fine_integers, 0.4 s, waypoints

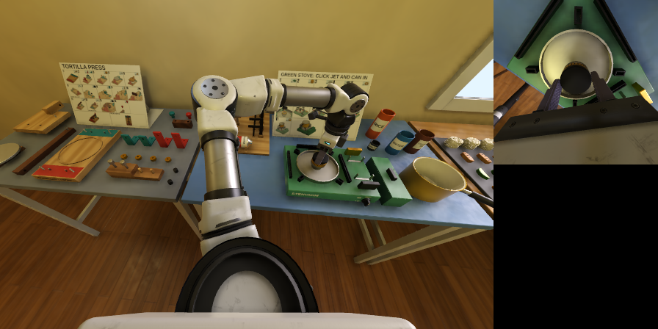R 669 -279 116, 0 0 -100, 82 -58 0, 56. Base. Head 0 50. Camera 247 0 567, 64 0 -77, 0 -100 0
66853,-27853,11632,27867,14431,47,5624,0,0,0,13,8720

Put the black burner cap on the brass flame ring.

66829,-27886,10870,27851,14413,-50,4626,0,0,0,8,8718
